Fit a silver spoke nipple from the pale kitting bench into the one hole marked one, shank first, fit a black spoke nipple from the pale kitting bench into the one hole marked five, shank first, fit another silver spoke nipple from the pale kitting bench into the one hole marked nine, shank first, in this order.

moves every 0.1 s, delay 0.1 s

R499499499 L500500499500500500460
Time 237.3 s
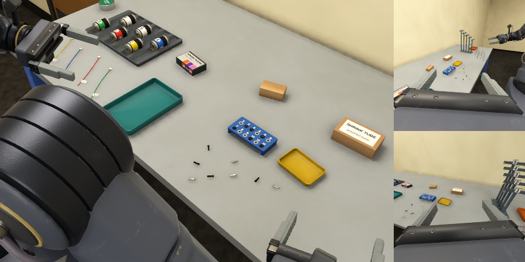C545 R548624327547524585588485455110e473550296 L436619428596517477475510404110e354556390

L506502497500500501460
L516507493500501502460
R500500500 L527512489500501502500
L536516486500501503500
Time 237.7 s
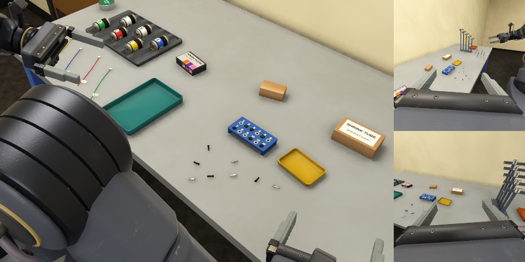C545 R548624327547524585588485455110e473550296 L443622426595519476474509404099e355557393

L542518483500501504460
L543520482500501504460
L545521482501501504464
L546522482501501504500
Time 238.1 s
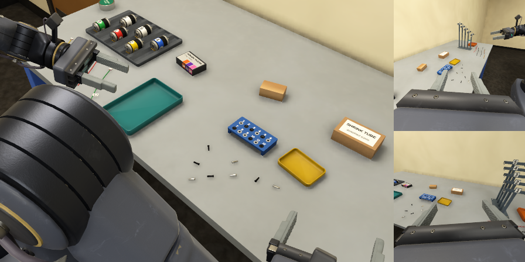C545 R548624327547524585588485455110e473550296 L461630419594524474472507404041e362560402

L546521482501500504500
L547523481500500504500
L546523481500501504500
L546523482500501504500
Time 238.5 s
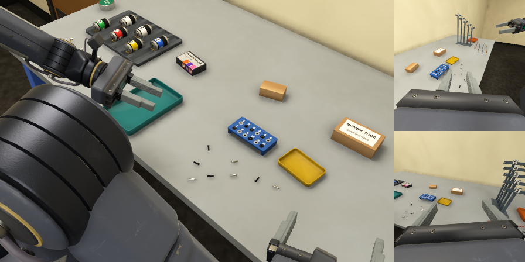C545 R549624327547525585588485455110e473550296 L478638413592529473470506405034e371563410

L546523482501501504500
L546523482501500504500
L546523482501500504500
L545523482500501504500
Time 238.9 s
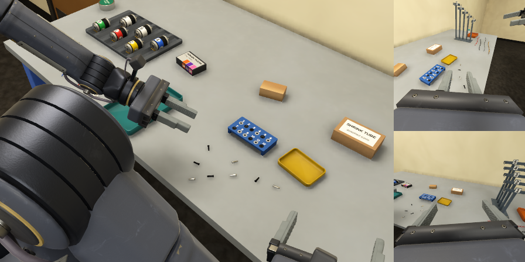C545 R549624327547525585588485455110e473550296 L497648406590534472469504405034e387571418

L543523483500501504500
L541523485501500504500
L541522485501500503500
L540521485501501503500
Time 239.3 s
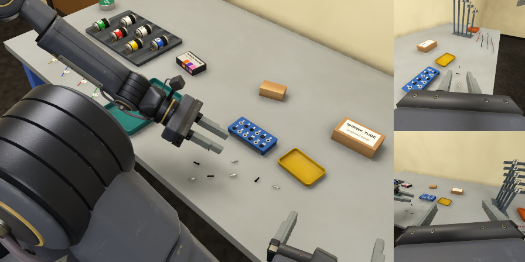C545 R549624327547525585588485455110e473550296 L517659398587540471467503406034e409581421

L536520487501501504500
L534519488501500504500
L531519489500500503500
L529518489500500503500
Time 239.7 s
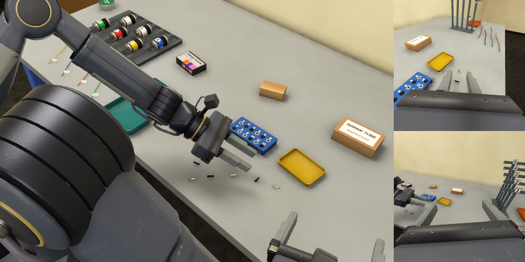C545 R549624327547525585588485455110e473550296 L531668393584545469465501406034e423590418

L525516491501501504500
L523514491501501504500
L517511493501500503500
L511508496501500502500
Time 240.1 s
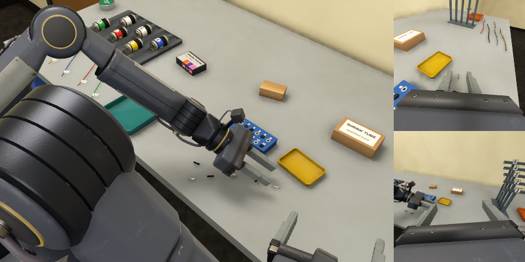C545 R549624327547525585588485455110e473550296 L541674389581550469464500407034e434594411

L506504498
L502501499
hold
hold
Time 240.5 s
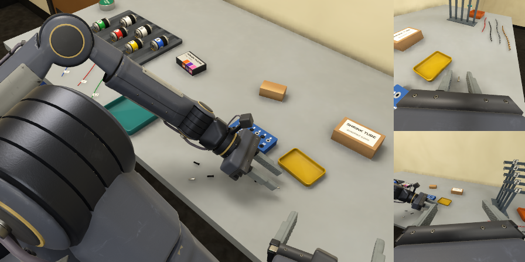C545 R549624327547524585588485455110e473550296 L543676389580551469464500407034e436595409

L499499500500500500500
hold
L498500500500500500488
L498502500500501500500
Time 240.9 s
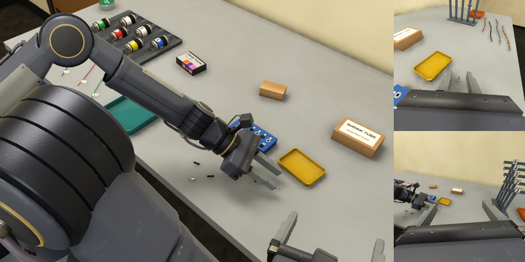C545 R549624327547524585588485455110e473550296 L543676389580551469464500407034e436595408

L497504500500502500500
L497505500500503500500
L497505501500503500500
L499504501500503500500
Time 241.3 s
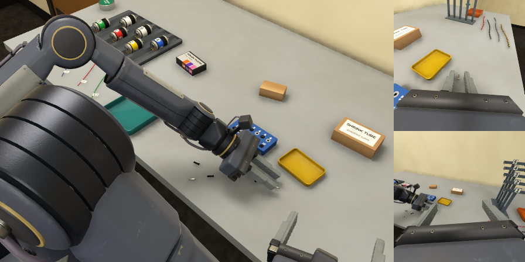C545 R549624327547524585588485455110e473550296 L542678389579551466461500408022e436597409

L500504499
L501503498
L501503499
L501502499
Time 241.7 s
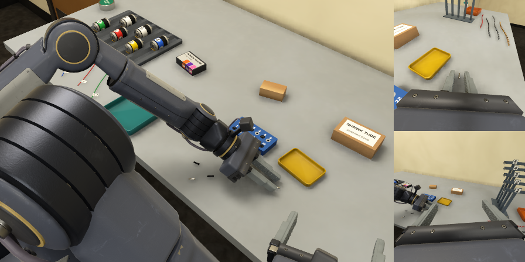C545 R549624327547524585588485455110e473550296 L543680389578551465459500409022e437598408

L500503499
L500503499
L499499500
hold
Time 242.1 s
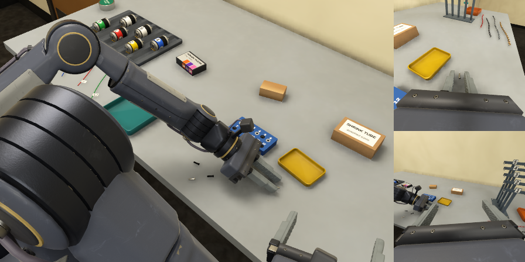C545 R549624327547524585588485455110e473550296 L543680389579551465459500409022e438599408

hold
L498499499
hold
hold
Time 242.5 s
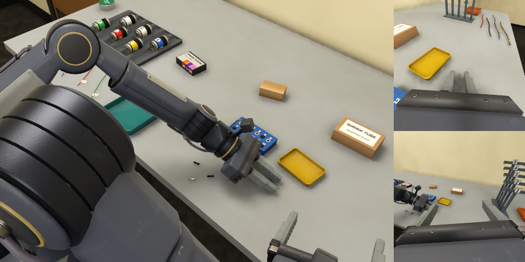C545 R549624327547524585588485455110e473550296 L543680389579551465459500409022e438599408

L499499500500500500478
hold
hold
hold
hold
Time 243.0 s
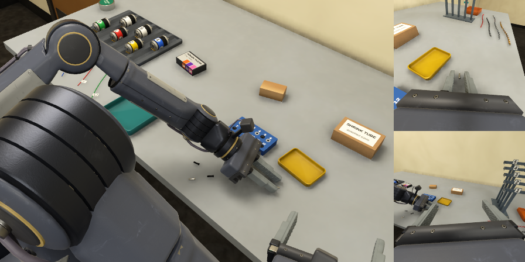C545 R549624327547524585588485455110e473550296 L543680389578551465459500409015e438599408

hold
L498499500
hold
hold
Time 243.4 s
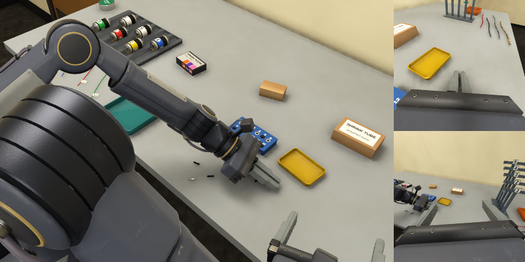C545 R549624327547524585588485455110e473550296 L543680389578551465459500409005e438599408

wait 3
L498499499
hold
L498498500
hold
hold
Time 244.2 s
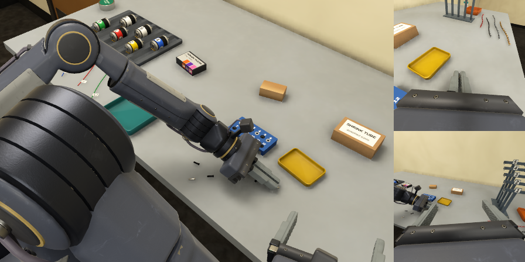C545 R549624327547524585588485455110e473550296 L543680389578551465459500409005e438598408

L499495500504503501500
L499491500508506503500
L498486502512509505500
L496485505514510507500
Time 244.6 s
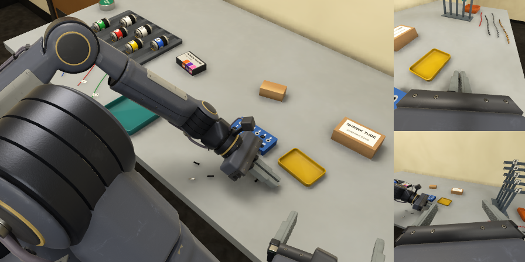C545 R549624327547524585588485455110e473550296 L543678389575556464454505411005e439594401

L495485509515511507500
L494487512515512507500
L494489515515512507500
L493489517515511508500
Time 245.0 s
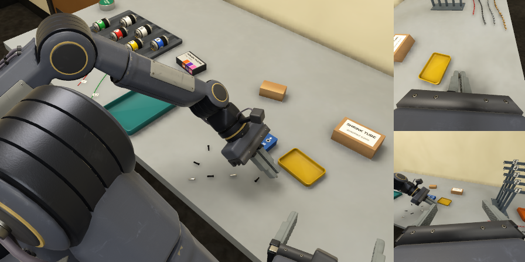C545 R549624327547524585588485455110e473550296 L541673393563570466439517422005e442589391

L492490518515511507500
L491491520515512507500
L491493522515512507500
L491494523515511507500
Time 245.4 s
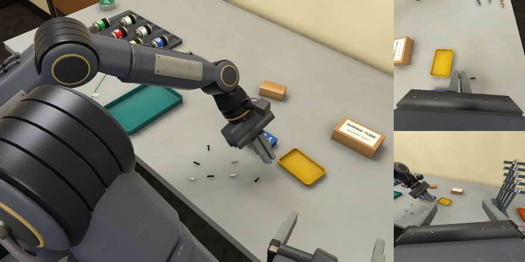C545 R549624327547524585588485455110e473550296 L538669401550582473425524438005e444589387

L490495524515511507500
L490496525515511507500
L490497525515512507500
L489497526515512507500
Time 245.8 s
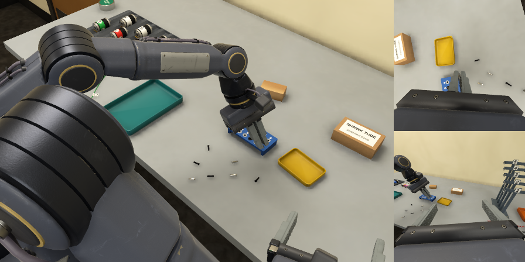C545 R549624327547524585588485455110e473550296 L534668411537592485414527457005e446592386

L489499525515511507500
L490500524515511507500
L490501524516511507500
L490501523515512507500
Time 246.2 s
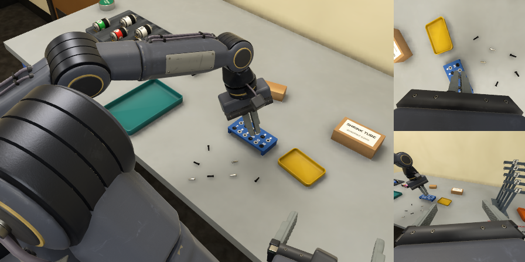C545 R549624327547524585588485455110e473550296 L531667420527596497407525475005e447595385

L491502521515512506500
L491503521515512507500
L492505517515511507500
L492506516516511507500
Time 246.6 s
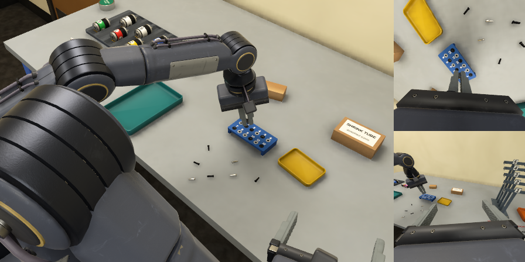C545 R549624327547524585588485455110e473550296 L527669430517597516402518499005e449598383

L494506513515511506500
L494506511515511507500
L496506507513510506500
L496506504512509505500
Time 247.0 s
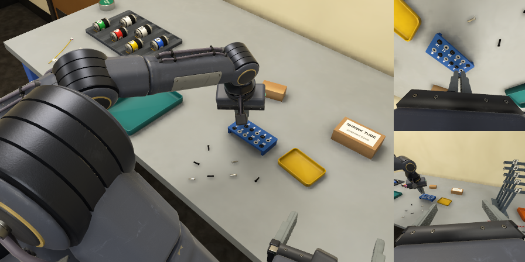C545 R549624327547524585588485455110e473550296 L525672435511593534402506517005e451599378

L497503501508506503500
L498502500504503502500
hold
hold
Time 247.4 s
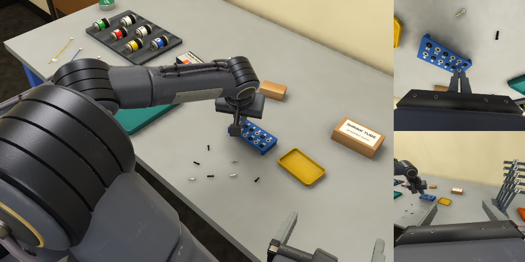C545 R549624327547524585588485455110e473550296 L524674436510590542403500524005e452600375

hold
hold
L499501499
L499504500
L499505500
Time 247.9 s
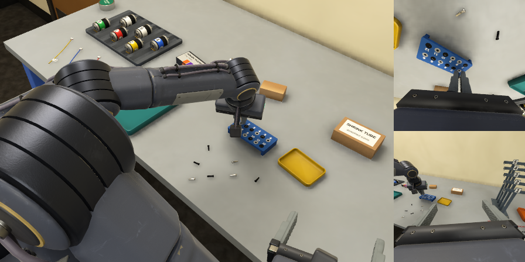C545 R549624327547524585588485455110e473550296 L524674436510590542403500524005e452600375

L499504500
L499502499
L498501499
L498501499
